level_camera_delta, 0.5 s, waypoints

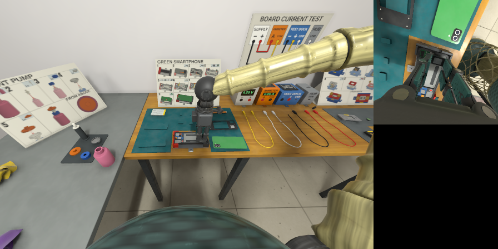R 70 436 400, 0 100 1, 2 1 -100, 28. Head -3 43. Camera 1320, 0 68 73, 100 0 0

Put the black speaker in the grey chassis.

R501507494499500500494
